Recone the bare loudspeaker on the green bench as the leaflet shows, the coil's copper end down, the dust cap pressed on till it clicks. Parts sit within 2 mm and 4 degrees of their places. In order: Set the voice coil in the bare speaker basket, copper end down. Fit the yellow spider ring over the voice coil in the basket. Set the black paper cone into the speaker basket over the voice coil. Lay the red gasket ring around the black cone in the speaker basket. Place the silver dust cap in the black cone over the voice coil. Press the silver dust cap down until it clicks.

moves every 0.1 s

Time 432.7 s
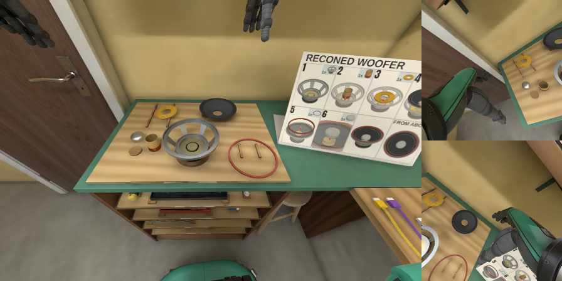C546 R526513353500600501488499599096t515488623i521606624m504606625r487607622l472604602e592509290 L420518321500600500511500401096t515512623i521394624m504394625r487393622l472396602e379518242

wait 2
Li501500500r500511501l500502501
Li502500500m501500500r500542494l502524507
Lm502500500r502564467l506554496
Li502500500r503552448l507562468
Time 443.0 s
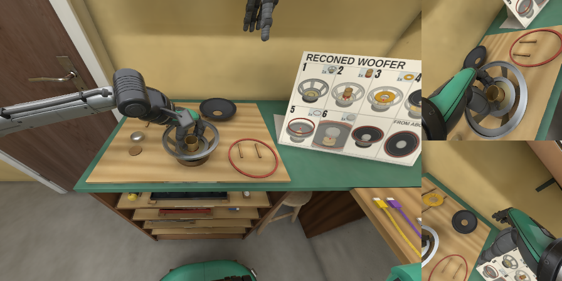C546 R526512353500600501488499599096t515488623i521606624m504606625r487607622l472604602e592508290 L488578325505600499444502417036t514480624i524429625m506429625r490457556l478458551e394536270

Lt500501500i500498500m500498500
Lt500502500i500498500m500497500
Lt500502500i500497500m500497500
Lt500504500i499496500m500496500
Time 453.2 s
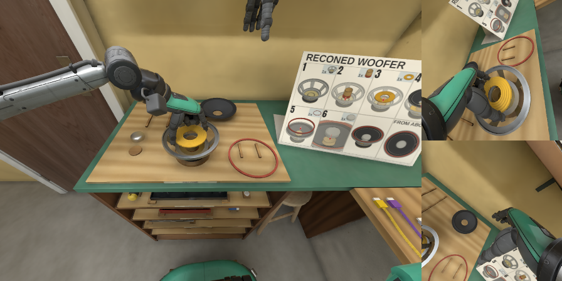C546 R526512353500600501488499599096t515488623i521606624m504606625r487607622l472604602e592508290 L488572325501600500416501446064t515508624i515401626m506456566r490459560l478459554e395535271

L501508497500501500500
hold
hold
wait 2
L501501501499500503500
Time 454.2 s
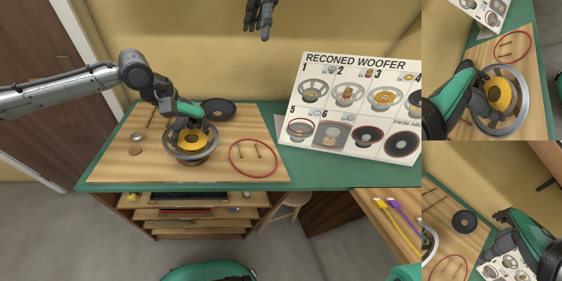C546 R526513353500600501488499599096t515488623i521606624m504606625r487607622l472604602e592508289 L489575325492600496416491447064t515508624i515401626m506456566r490459560l478459554e399534274

L500504500
L499503499501500499500
L498502499501500498500
L498502498502500496500
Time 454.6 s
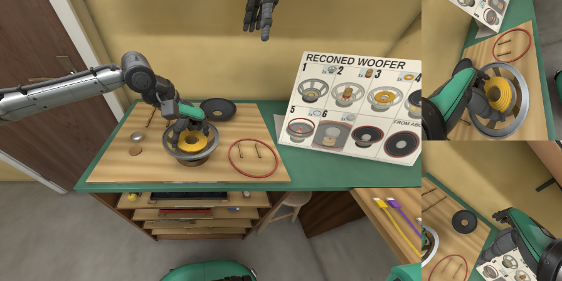C546 R526512353500600501488499599096t515488623i521606624m504606625r487607622l472604602e592508290 L489576325492600496416491447064t515508624i515401626m506456566r490459560l478459554e399535274

L499503499503500495500
L499505499504500494500
L499506500504500494500t499493502i501508502r500499499
L500504500
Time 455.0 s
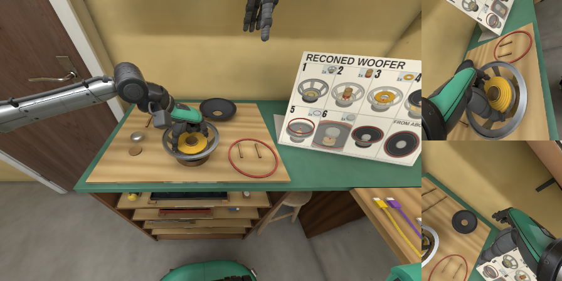C546 R526512353500600501488499599096t515488623i521606624m504606625r487607622l472604602e592508290 L488578325500600501416501446064t515508624i515401626m506456566r490459560l478459554e395538270

hold
hold
hold
L499500499
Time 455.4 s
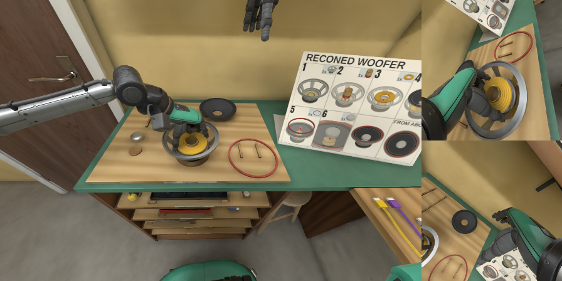C546 R526513353500600501488499599096t515488623i521606624m504606625r487607622l472604602e592508289 L489578325501600501416502446065t514508624i516401626m506456566r490458559l478459554e395538270

hold
Lt501493501
hold
Lt501495501i499505501
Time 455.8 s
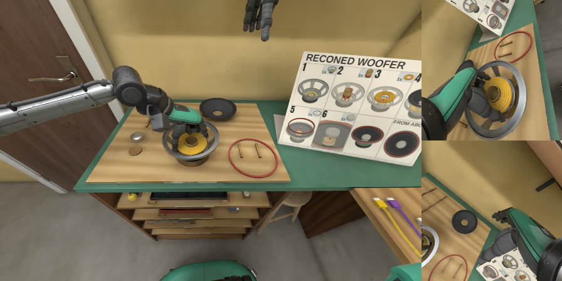C546 R526512353500600501488499599096t515488623i521606624m504606625r487607622l472604602e592508290 L488578325501600501416502446065t514508624i516401626m506456566r490458559l478459554e395538270

Lt500498501i500502501
Lt499500500i500499500
Lt500501500i501499500
Lt499501500i500498500
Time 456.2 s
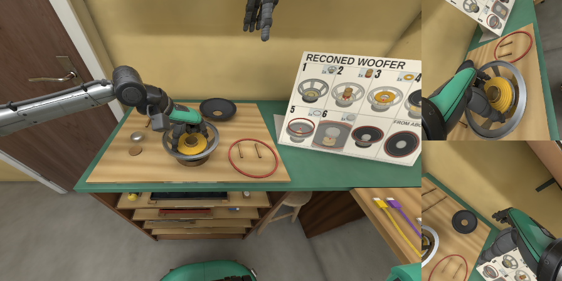C546 R526512353500600501488499599096t515488623i521606624m504606625r487607622l472604602e592508290 L488578325501600501416502446067t514510623i516400626m506456566r490458559l478459554e395538270

Lt500502499i500498499
Lt500503499i500497499
Li500496499
Lm500500501r500500501l500500501
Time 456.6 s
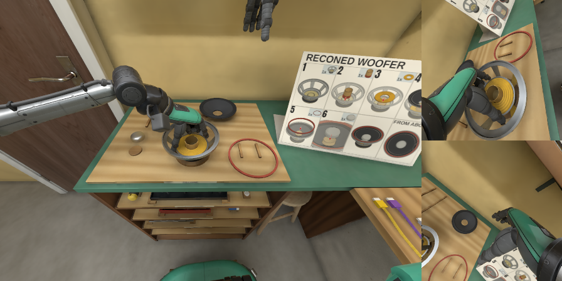C546 R526512353500600501488499599096t515488623i521606624m504606625r487607622l472604602e592508290 L488578325501600501416502446071t514513623i516398625m506456566r490458559l478459554e395538270

Li500496499m500500504r500501503l500500502
Lt501500500m500500506r500502503l500500503
Lt501499500r500502503l500500502
Li500499499m500500504r500501503l500500502
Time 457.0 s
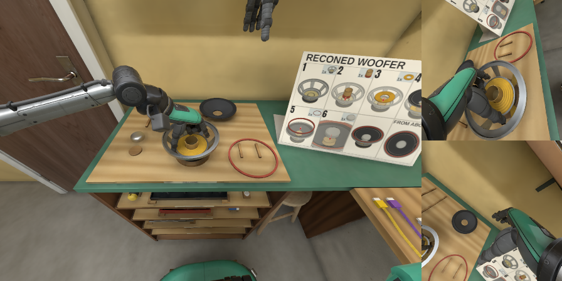C546 R526512353500600501488499599096t515488623i521606624m504606625r487607622l472604602e592508290 L488578325501600501416502446071t515513623i516396624m506456572r490460562l478459556e395538270

hold
Lr500500502
Lr500499502l501502502
hold
Ll500501501
Ll500500501
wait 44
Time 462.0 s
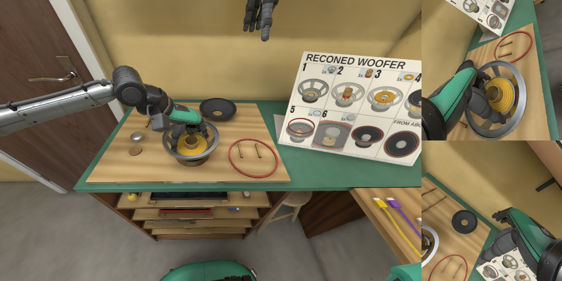C546 R526512353500600501488499599096t515488623i521606624m504606625r487607622l472604602e592508290 L488578325501600501416502446069t515512623i516399625m506456574r490460566l478461560e395538270

L500492500t500488502i499505500
L501483502t500484501i499510500
L502473510501500499500t500483496i500510500
L504470521501499499500t500487490i500505499e512486511
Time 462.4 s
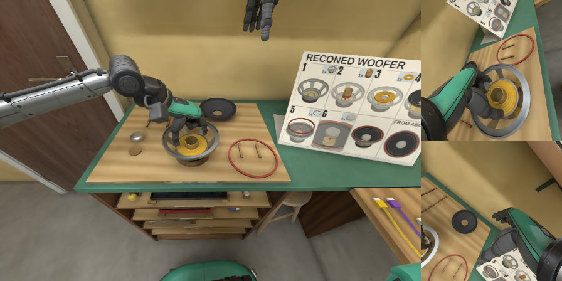C546 R526512353500600501488499599096t515488623i521606624m504606625r487607622l472604602e592508290 L489574326501600501416502446053t515500624i515407627m506456574r490460566l478461560e396536271

L506477536500498499500t501487484i500506491
L508488547500497499500t501490487i500510484
L508496553500497499500t501488492i501510483
L508499553501497499500t501490496i502509489
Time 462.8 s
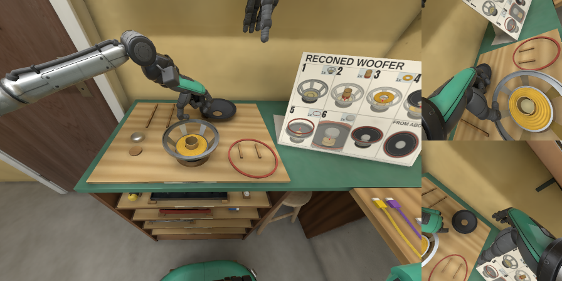C546 R526513353500600501488499599096t515488623i521606624m504606625r487607622l472604602e592509290 L491566342503600502417503444031t516484608i515419615m506456574r490460566l478461560e406534279

L507509548502497499500t500493498i501510496e530502518
L507521542502497499500t500498499i501510499e527506514
L505527537i500505500
L505528532501498500500i500504500
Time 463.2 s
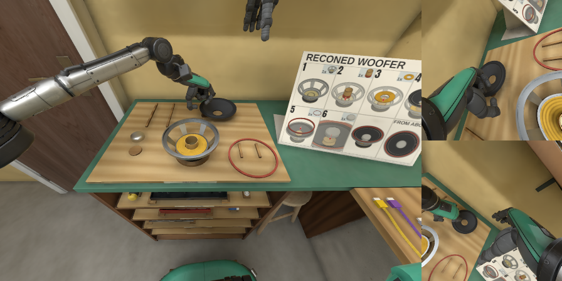C546 R526512353500600501488499599096t515488623i521606624m504606625r487607622l472604602e592508290 L494572363504600502419505441018t517476606i517431608m506456574r490460566l478461560e418536286

L504523525i500502500
L503517517t500497500
L501508509502499500500t500499500
Lt500498500i500503499m500500499r500500499l501500499
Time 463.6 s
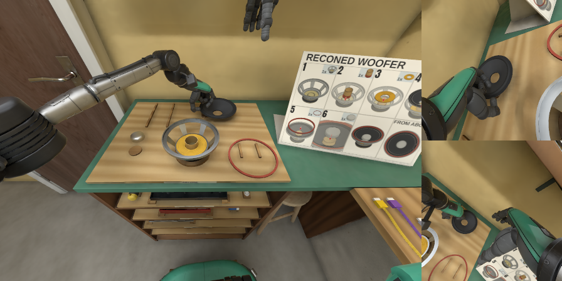C546 R526512353500600501488499599096t515488623i521606624m504606625r487607622l472604602e592508289 L496580371504600503420505440015t517475606i517433608m506456574r490460566l478461560e426539288

Li500501500m500500501r499500500
Li500501500m500500501r499500500
Lt500497499i500502499m500500498r500500498l500500498
Lt501499500i500499500m500500501r500500501l500500501
Li500499500m500500501l500500501
Lr500500501
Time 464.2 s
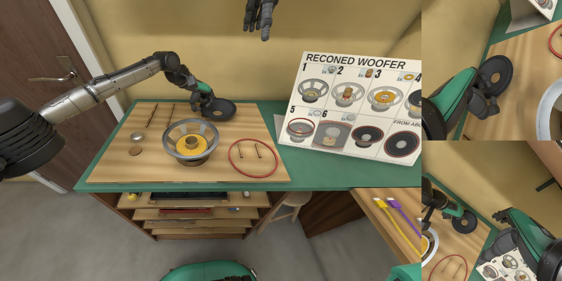C546 R526512353500600501488499599096t515488623i521606624m504606625r487607622l472604602e592508290 L496580371504600504421506439013t517473606i517433607m506457574r490460566l479461560e425539288

L500501499
L501506500499500499500
L502511500
L503513500
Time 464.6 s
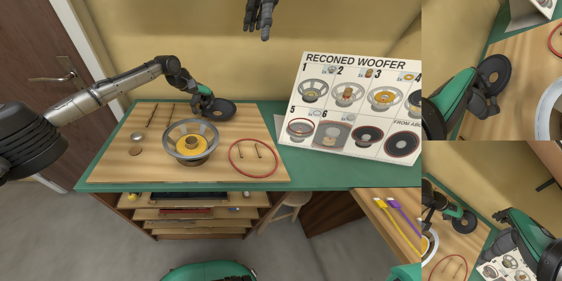C546 R526512353500600501488499599096t515488623i521606624m504606625r487607622l472604602e592508290 L496583371505600503421506439013t518473606i517433607m506457575r490460566l479461560e426540288

L501512501
L500508500
hold
hold
L500499500
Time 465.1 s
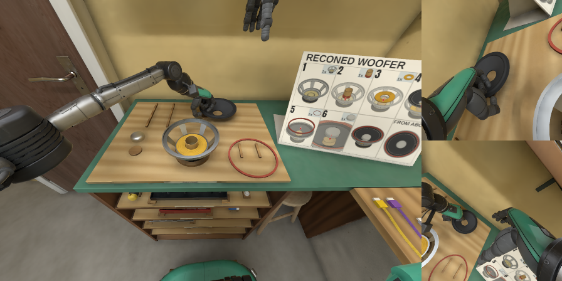C546 R526512353500600501488499599096t515488623i521606624m504606625r487607622l472604602e592508290 L496586371505600503421506439013t518473606i517433607m506457575r490460566l479461560e426542288

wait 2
Lt500498500i500502500
Lt500495500i500505500
hold
Li501505500
Li501505500
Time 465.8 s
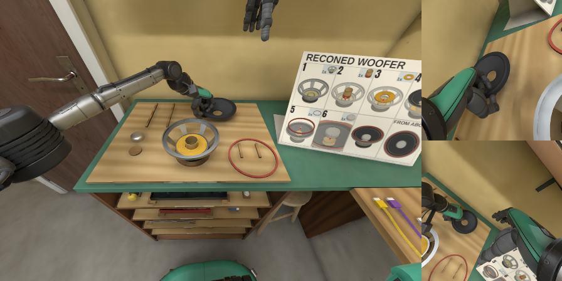C546 R526512353500600501488499599096t515488623i521606624m504606625r487607622l472604602e592508290 L496586371505600503421506439007t518469606i518437608m506457575r490460566l479461560e426542288

Lt500499500i501505500
Lt500498500i500502500
Lt500501500
Lt500498499i500502499m500500499r500500499l500500499
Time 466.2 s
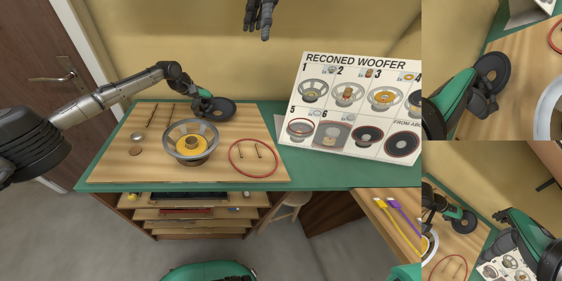C546 R526512353500600501488499599096t515488623i521606624m504606625r487607622l472604602e592508290 L496586371505600503421506439004t517468607i518441608m506457575r490460566l479461560e426542288

Lt501497498i501504498m500500497r500500497l501500497
Lt501495498i501506498
Lt500494497i501507497m500500497r500500497
Lt500494497m500500497r500500497l501500497
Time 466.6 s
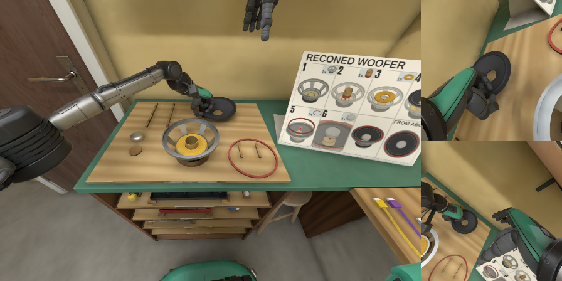C546 R526512353500600501488499599096t515488623i521606624m504606625r487607622l472604602e592508290 L496586371505600503421506439004t518468607i518441608m506457571r490460563l479461557e426542288

Lm500500497
Lm500500497r500500497
Lm500500497r500499497l500500498
hold
Lt500495497i501505497m500500498r500500498
Lt500498499i500502499m500500501r500501501l500500501
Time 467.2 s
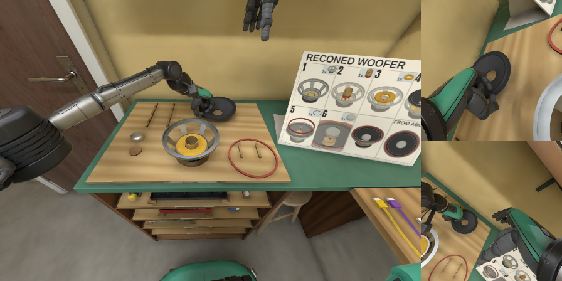C546 R526512353500600501488499599096t515488623i521606624m504606625r487607622l472604602e592508290 L496586371505600503421506439004t518467607i518441608m506456567r490460558l479461553e426542288

Lt500501500i500499500
Lt500502500
Lt500503501i500498500
Lt500503500i500497500
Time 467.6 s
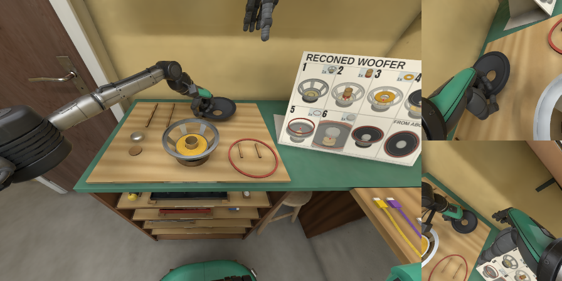C546 R526512353500600501488499599096t515488623i521606624m504606625r487607622l472604602e592508290 L496586371505600503421506439006t517469607i518440608m506456568r490461560l479461554e426542288

Lt500505500i499493500m500500501r500500501l501500501
Lt500503499m500500504r500499503l500500502
Lm500500505r500499503l500500504
Lr500499503
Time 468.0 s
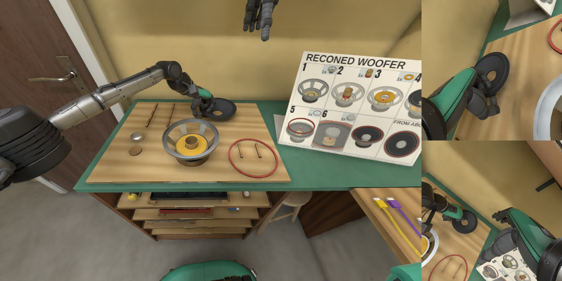C546 R526512353500600501488499599096t515488623i521606624m504606625r487607622l472604602e592508290 L496586371505600503421506439013t517473606i517434608m506457571r490460562l478461556e426542288

Lm500500503r500500502
Lr500500502l500500502
Lr500500502
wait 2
L501499499500498500500
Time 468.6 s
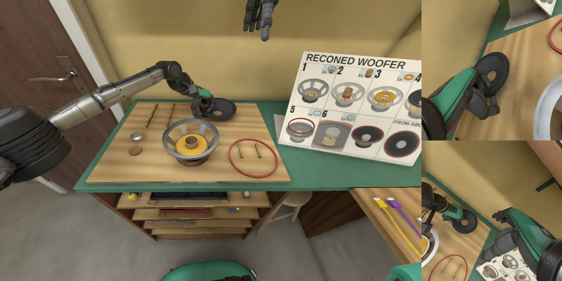C546 R526512353500600501488499599096t515488623i521606624m504606625r487607622l472604602e592508290 L496586371505600503421506439013t517473606i517433608m506457574r490460565l478461560e426542288

L502499498500496500500
L502499498500495500500
L502500498500495500500
L502500497500494500500
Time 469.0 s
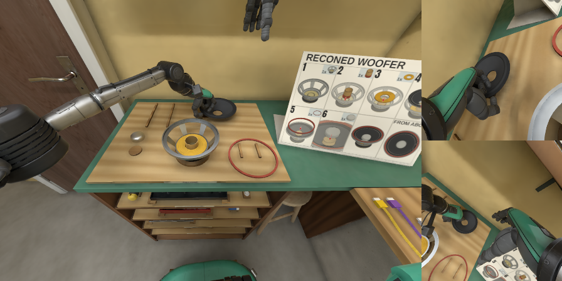C546 R526512353500600501488499599096t515488623i521606624m504606625r487607622l472604602e592508290 L497585370505600503425506434013t517473606i517433608m506457574r490460566l478461560e425541288

L502500497500494500500
L502499497500494500500
L503499498500495500500e499495500
L502499498500495501500e499493500
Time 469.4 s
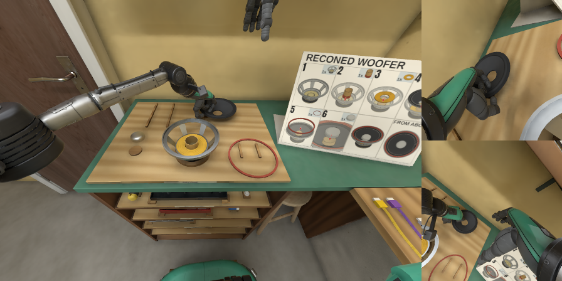C546 R526512353500600501488499599096t515488623i521606624m504606625r487607622l472604602e592508290 L498586369504600503431505428013t517473606i517433608m506457574r490460566l478461560e424540287

L502499498500496501500
L501500498500497500500
hold
hold
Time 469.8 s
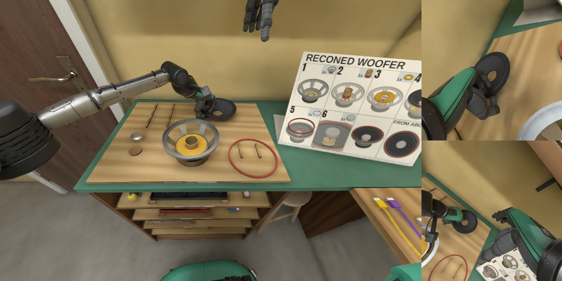C546 R526513353500600501488499599096t515488623i521606624m504606625r487607622l472604602e592509290 L499586369504600503434505425013t517473606i517433608m506457574r490460566l478461560e424539287

L500499500
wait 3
Lt500495500i501506500
hold
hold
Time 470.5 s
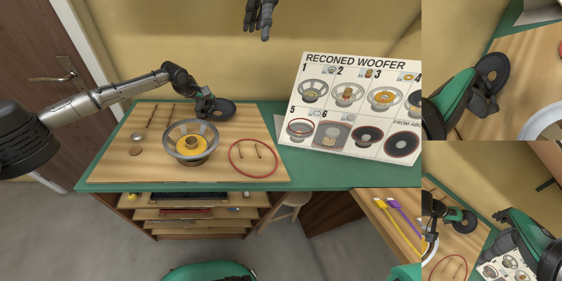C546 R526513353500600501488499599096t515488623i521606624m504606625r487607622l472604602e592508290 L499586369504600503434505425008t517470606i518437608m506457574r490460566l478461560e424539288

Lt500498500i500506500
Lt500503500
Lt500501499i500502499
Lt500498498i500502498m500500498r500500498l501500498
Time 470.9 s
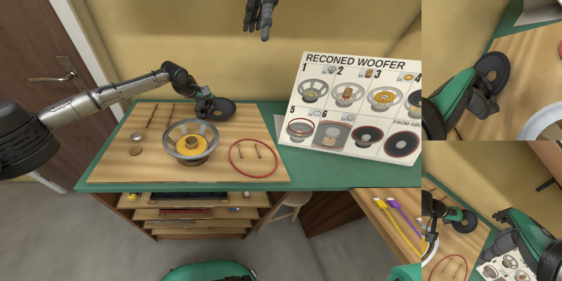C546 R526513353500600501488499599096t515488623i521606624m504606625r487607622l472604602e592508290 L499585369504600503434505425006t517470606i518442608m506457574r490460565l478461560e424539288

Lt501494498i501504497m500500497r500500497
Li501505498m500500497l501500497
Lt500496499i501505498m500500497r500500497l501500497
Lm500500497r500500497
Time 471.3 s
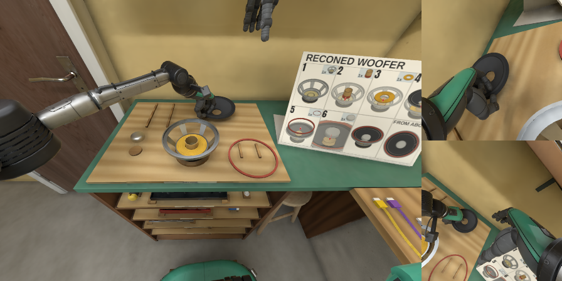C546 R526513353500600501488499599096t515488623i521606624m504606625r487607622l472604602e592509290 L499585369504600503434505425004t518468607i518441608m506457571r491460562l479461557e424539288

Lm500500497l500500498
Lm500500497r499500497l500500498
hold
Lm500500497r500499497l500499498
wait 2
L500494500m500499498r499499499l500499499
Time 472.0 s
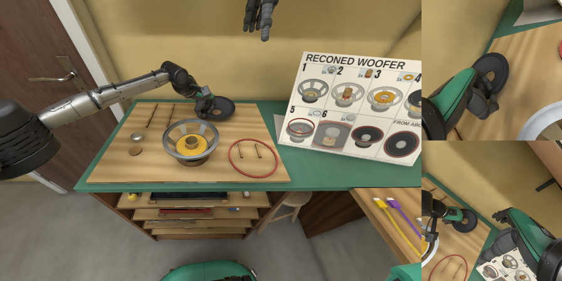C546 R526513353500600501488499599096t515488623i521606624m504606625r487607622l472604602e592508290 L499586369504600503434505425004t518468607i518441608m506457565r490459557l479460553e424539288

L500488498
L497482492500501500500
L493478484
L490476476500502500500t499497498i501506497r500499499l500499499
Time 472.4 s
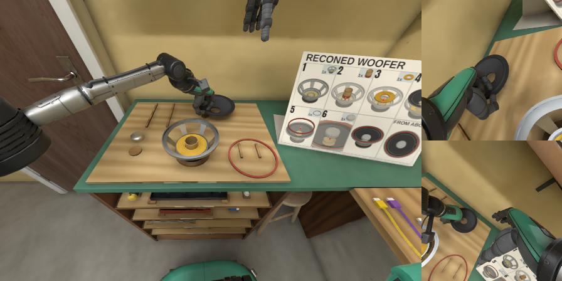C546 R526513353500600501488499599096t515488623i521606624m504606625r487607622l472604602e592508289 L497579366504600503433505426004t518468607i518441608m506456564r490458557l478459552e420537286

L487476469500502499500
L486476466499502499500t499496497i501507496m500499499
L485476465499502499500e471489484
L486477465498503499500r500499500e473488483
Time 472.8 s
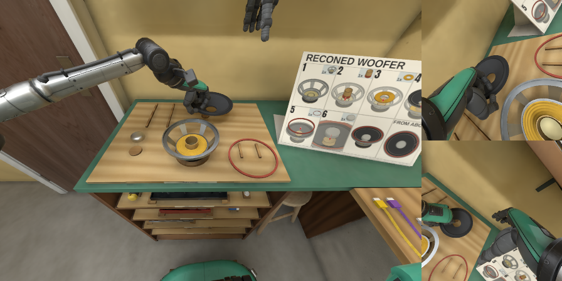C546 R526513353500600501488499599096t515488623i521606624m504606625r487607622l472604602e592509290 L492569352505600504431506428004t518467607i518441609m506455563r490458556l478458551e408533280

L485478465498503500500
L485479464499503500500
L485482462499503499500
L484488461498503499500
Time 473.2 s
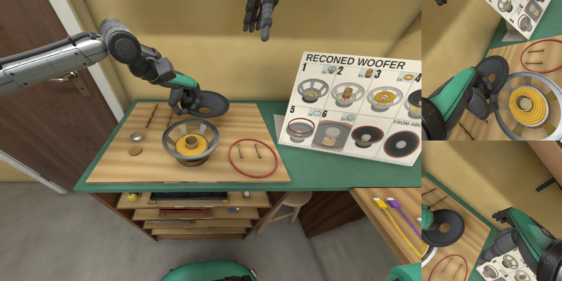C546 R526513353500600501488499599096t515488623i521606624m504606625r487607622l472604602e592509290 L486561337506600503428506431005t518467607i518441609m506455563r490457556l478458551e397530272

L483494460498503499500
L483502460498503500500
L484509461499503500500
L486513466499503499500e480503472
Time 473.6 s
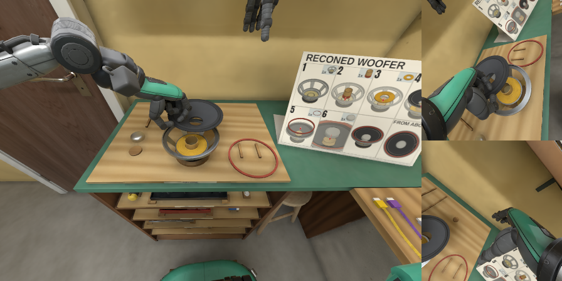C546 R526513353500600501488499599096t515488623i521606624m504606625r487607622l472604602e592509290 L480560323506600501426506433005t518467607i518441609m506455563r490457556l478458551e387532261

L489514472
L493513483
L497512492499501500500
L499507498
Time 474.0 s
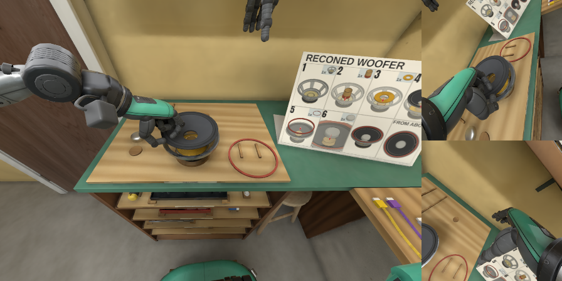C546 R526513353500600501488499599096t515488623i521606624m504606625r487607622l472604602e592509290 L476567313507600501424506435005t518467607i518441609m506455563r490457556l478458551e382533254

hold
hold
hold
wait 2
L500503498501500498500
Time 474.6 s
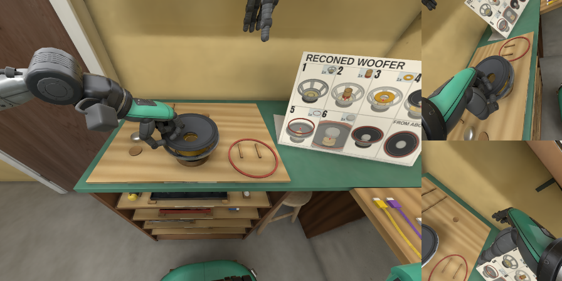C546 R526513353500600501488499599096t515488623i521606624m504606625r487607622l472604602e592509290 L475567313507600500424506435005t518467607i518441609m506455563r490457556l478458551e382533254

L499505497502500497500
L497507496502500496500
L498506496502500496500
L499507498501500498500
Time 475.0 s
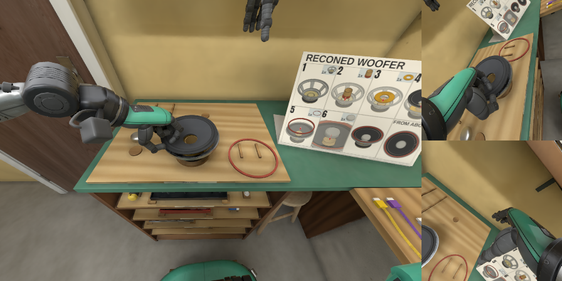C546 R526513353500600501488499599096t515488623i521606624m504606625r487607622l472604602e592509290 L475570312512599503425511435005t518467607i518441609m506455563r490457556l478458551e380535250

L500506499499500501500
L501503500498500502500
L502501501
L502500502499500501500
